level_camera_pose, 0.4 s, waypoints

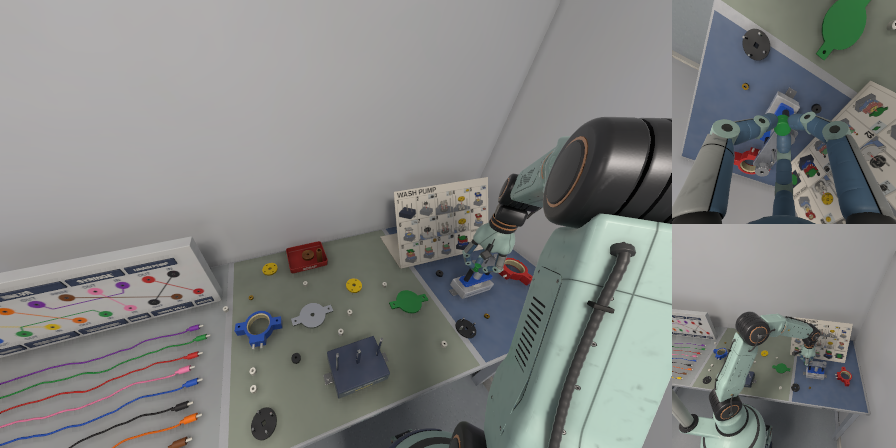R 423 522 435, -1 100 -1, -31 0 95, 14, tips 0 -17 146, 12 7 146, -13 7 146. Base. Camera 700, 0 64 77, 100 0 0
R606631359499600499469500595014t500500500i500500500m500500500 B500500500

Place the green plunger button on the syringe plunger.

R620623369500600500469500595000t500507497i491495495m509495496
